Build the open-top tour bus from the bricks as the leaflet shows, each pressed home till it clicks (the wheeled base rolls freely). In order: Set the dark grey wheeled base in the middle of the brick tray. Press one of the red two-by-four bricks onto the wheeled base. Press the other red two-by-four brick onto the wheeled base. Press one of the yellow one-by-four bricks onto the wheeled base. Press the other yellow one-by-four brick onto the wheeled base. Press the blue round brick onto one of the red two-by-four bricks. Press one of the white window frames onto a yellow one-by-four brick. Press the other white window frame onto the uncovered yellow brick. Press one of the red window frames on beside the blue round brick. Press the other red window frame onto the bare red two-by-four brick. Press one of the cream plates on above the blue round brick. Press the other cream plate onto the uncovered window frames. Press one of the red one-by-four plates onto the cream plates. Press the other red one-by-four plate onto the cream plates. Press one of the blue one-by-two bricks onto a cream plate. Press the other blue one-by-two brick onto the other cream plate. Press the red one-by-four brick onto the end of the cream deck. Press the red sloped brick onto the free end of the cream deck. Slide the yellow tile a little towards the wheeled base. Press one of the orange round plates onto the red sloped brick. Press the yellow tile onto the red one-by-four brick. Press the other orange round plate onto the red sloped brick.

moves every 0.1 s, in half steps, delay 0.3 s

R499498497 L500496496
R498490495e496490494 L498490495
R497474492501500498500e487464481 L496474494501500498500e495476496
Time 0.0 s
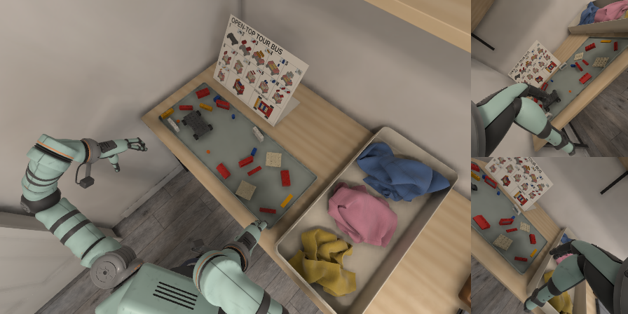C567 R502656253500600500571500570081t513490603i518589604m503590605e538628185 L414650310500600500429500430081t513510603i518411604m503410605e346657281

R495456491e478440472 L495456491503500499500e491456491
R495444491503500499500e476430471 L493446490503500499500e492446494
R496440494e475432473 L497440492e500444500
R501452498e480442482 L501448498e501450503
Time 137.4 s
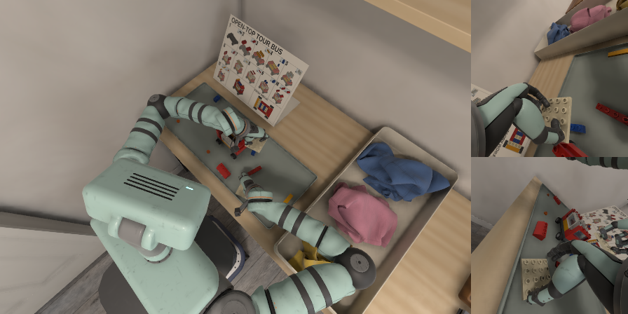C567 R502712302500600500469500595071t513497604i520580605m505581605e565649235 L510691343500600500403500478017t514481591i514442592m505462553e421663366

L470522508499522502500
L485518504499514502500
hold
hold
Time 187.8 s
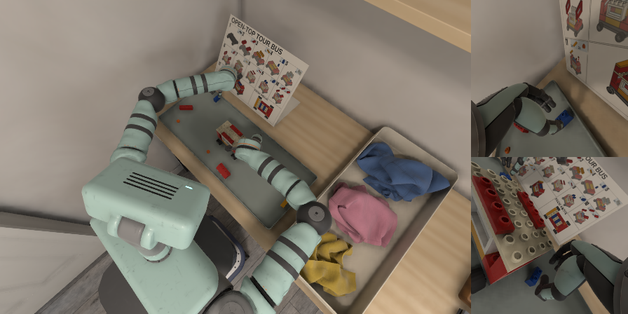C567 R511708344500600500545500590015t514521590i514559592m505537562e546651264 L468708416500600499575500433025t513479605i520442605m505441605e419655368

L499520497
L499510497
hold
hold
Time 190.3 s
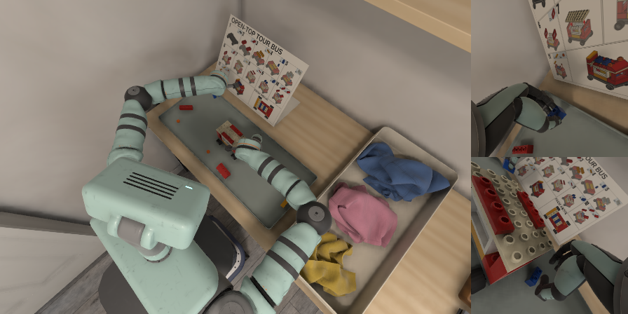C567 R511708344500600500545500590015t514521590i514559592m505537562e546651264 L469704413500600500538500407011t513472604i520448605m505449605e406654368

L505478476500536500500
L507478475500536500500
L507480475500538500500
L505480474500538500500
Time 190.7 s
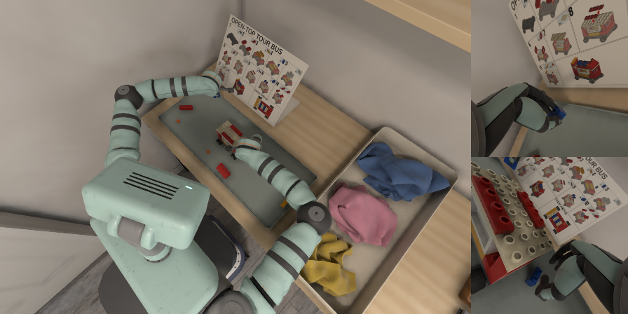C567 R511708344500600500545500590015t514521590i514559592m505537562e546651264 L470699409500600500510500400011t513472604i520448605m505449605e399651367

L505480474498536499500
L505482474498536499500
L508482473500538500500
L506484472500538500500
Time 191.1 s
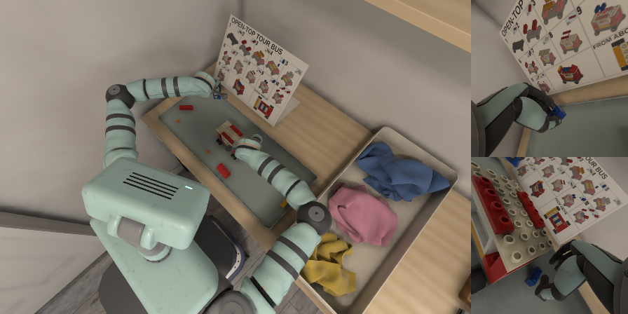C567 R511708344500600500545500590015t514521590i514559592m505537562e546651264 L472696404500600500481500402011t513472604i520448605m505449605e393649366

L506484472500538500500
L506486472500538500500
L508486473500536500500
L508486473498536499500
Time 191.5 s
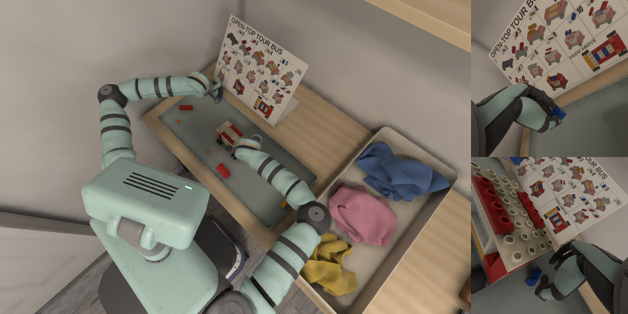C567 R511708344500600500545500590015t514521590i514559592m505537562e546651264 L473693398500600500454500411011t513472604i520448605m505449605e388646364

L506486472498538499500
L506486472500538500500
L507488470500538500500
L507488470500538500500t500486495m500507497
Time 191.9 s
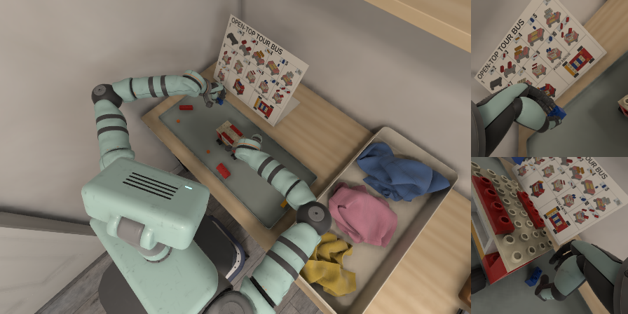C567 R511708344500600500545500590015t514521590i514559592m505537562e546651264 L475690393500600500431500428011t513472604i520448605m505449605e385645363

L507488470500536500500
L507490470500536500500
L507490470500538500500
L509490471500538500500
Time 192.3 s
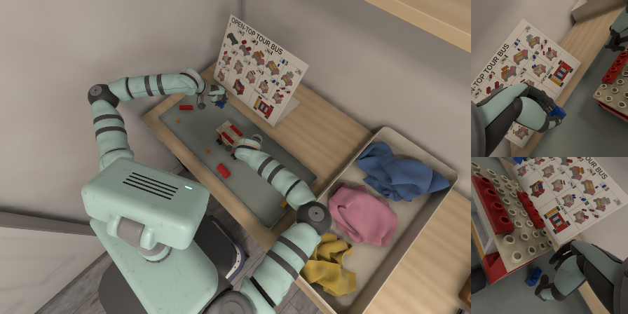C567 R511708344500600500545500590015t514521590i514559592m505537562e546651264 L476688387500600500413500451011t513472604i520448605m505449605e383644362

L509490471500538500500
L507492470500538500500
L507492470500538500500
L507492470500538500500
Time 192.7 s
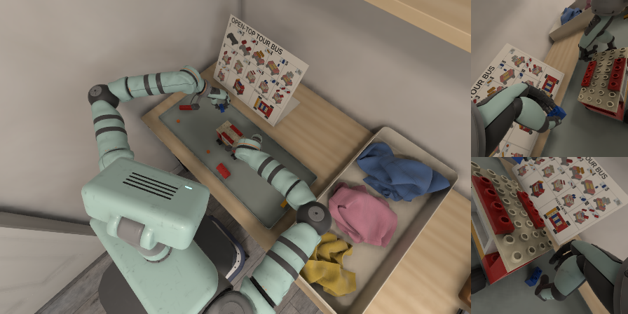C567 R511708344500600500545500590015t514521590i514559592m505537562e546651264 L478687382500600500404500474011t513472604i520448605m505449605e383644362

L507492470500536500500
L507494470500536500500
L507494470500534500500
L504494482500522500500
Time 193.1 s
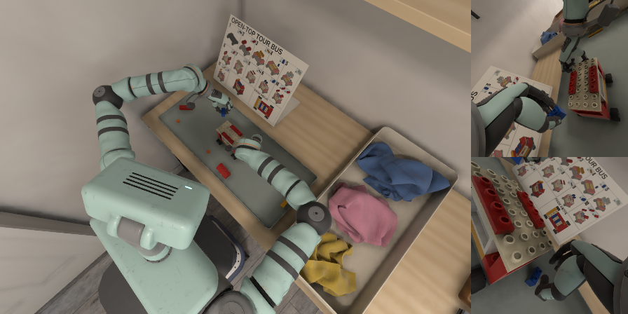C567 R511708344500600500545500590015t514521590i514559592m505537562e546651264 L480686375500600500400500506011t513472604i520448605m505449605e385647363

L502496492
hold
hold
L502496486500516500500
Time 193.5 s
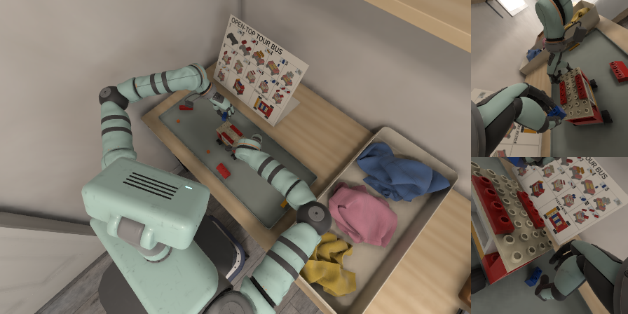C567 R511708344500600500545500590015t514521590i514559592m505537562e546651264 L481685370500600500404500529011t513472604i520448605m505449605e389649364

L507496475500532500500
L509496471500536500500
L507498470499536502500
L508500468499538502500
